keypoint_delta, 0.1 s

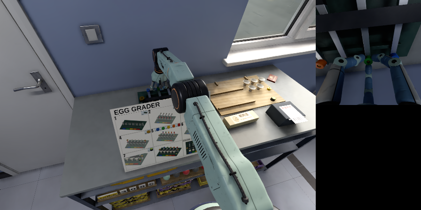R 4 644 727, -4 99 15, -90 -10 41, 20, tips 0 -18 146, 15 9 146, -17 10 146. Base. Head -15 48. Camera 704, 0 74 67, 100 0 0

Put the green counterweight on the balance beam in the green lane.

R500485500504500498496500502t500498500i502501500m498502499 B500500500
